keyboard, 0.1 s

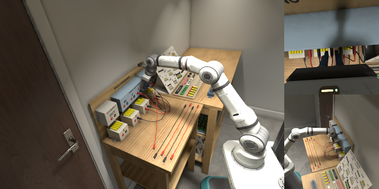R -50 643 1069, -30 94 18, 51 0 86, 21. Base. Camera 821, -7 55 83, 99 12 0

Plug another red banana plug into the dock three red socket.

> d8 r6 s5 q2
